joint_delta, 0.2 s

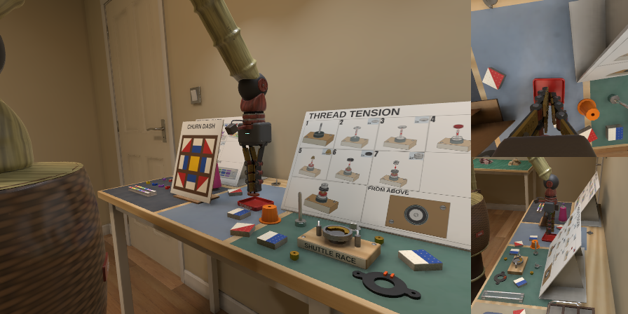R joints -19 27 32 86 0 36 -1, 588 189 63, -1 0 -100, 33 -94 0, 3. Torso joints 248. Base. Camera 271 -515 251, 34 93 -13, 93 -35 -5

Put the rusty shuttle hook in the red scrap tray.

R501499501501500499499497 B500500500
